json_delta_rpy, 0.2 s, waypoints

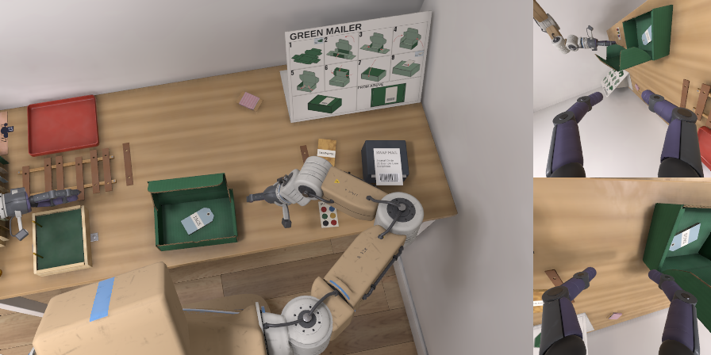R 396 -280 109, 24 26 -94, 5 96 28, 78, tips 0 -47 146, 0 47 147. L 447 201 251, 11 -94 -34, 19 35 -92, 57, tips 0 37 146, 0 -36 147. Base. Camera -24 -195 1438, 34 -6 -94, -18 -98 0

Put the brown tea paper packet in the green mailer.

{"right": {"position": {"x": 30.3, "y": -44.0, "z": -5.0}, "rotation": {"roll": -4.3, "pitch": -1.4, "yaw": -6.0}, "grip": 0.61, "thumb": {"thumb_x": 0.0, "thumb_y": -2.1, "thumb_z": 0.0}, "index": {"index_x": 0.0, "index_y": -3.2, "index_z": 0.0}}, "left": {"position": {"x": 0.0, "y": 0.1, "z": 0.0}, "grip": 0.46, "thumb": {"thumb_x": 0.0, "thumb_y": 0.2, "thumb_z": 0.0}, "index": {"index_x": 0.0, "index_y": -0.4, "index_z": 0.0}}, "base": {"forward": 0.0, "left": 0.1, "turn_left": 0.0}}
